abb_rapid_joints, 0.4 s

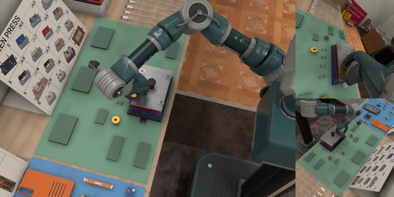R joints 113 9 -116 75 -63 113 -2, 524 -42 86, 1 0 -100, -52 -86 0, 20, tips 15 28 124, 24 63 124, 6 64 124, -10 42 56, -22 42 51. Torso joints 589. Base. Camera 351 498 1051, 11 -48 -87, -97 -26 2
MoveAbsJ [112.8,8.6,-116.2,74.7,-63.1,112.6,-1.6], vmax, fine, tool0;
g_MoveTo 20.4;
Set_thumb [14.8,28.4,123.6];
Set_index [23.9,63.4,124.4];
Set_middle [6.1,64.3,123.8];
Set_ring [-10.4,42.1,56.1];
Set_little [-22.0,41.8,51.0];
Set_torso [589.1];
Set_base [0.0,0.0,0.0];

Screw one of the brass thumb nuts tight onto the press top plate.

MoveAbsJ [109.8,12.7,-117.1,64.2,-40.0,108.0,39.9], vmax, fine, tool0;
g_MoveTo 5.0;
Set_thumb [18.8,61.1,109.6];
Set_index [21.7,50.9,119.9];
Set_middle [5.8,50.9,118.4];
Set_ring [-10.4,43.3,55.9];
Set_little [-21.7,41.8,50.9];
Set_torso [589.9];
